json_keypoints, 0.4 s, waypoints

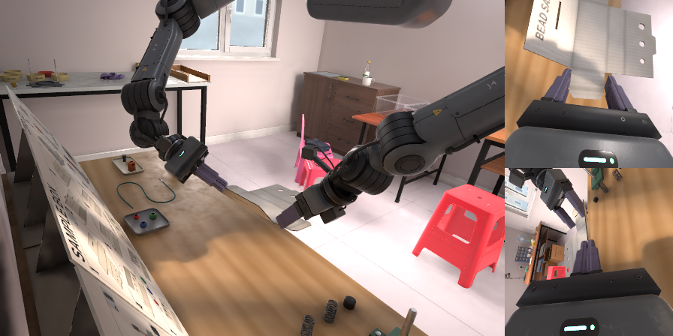R 407 -70 945, -32 85 -41, 76 -2 -64, 1. L 334 89 911, -6 -62 -78, -99 16 -5, 64. Base. Camera 861 403 1285, -70 -59 -41, -68 73 9
{"right": {"points": [445.3, -172.3, 994.3, 398.8, -69.9, 951.2, 414.6, -70.4, 937.9]}, "left": {"points": [341.1, 163.5, 1004.5, 292.5, 95.4, 908.7, 375.3, 82.4, 912.7]}, "base": [0.0, 0.0, 0.000]}

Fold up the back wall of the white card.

{"right": {"points": [418.5, -153.2, 978.4, 387.0, -54.8, 916.4, 405.7, -55.3, 909.3]}, "left": {"points": [344.7, 171.3, 953.9, 300.4, 101.1, 859.0, 377.8, 93.5, 860.3]}}
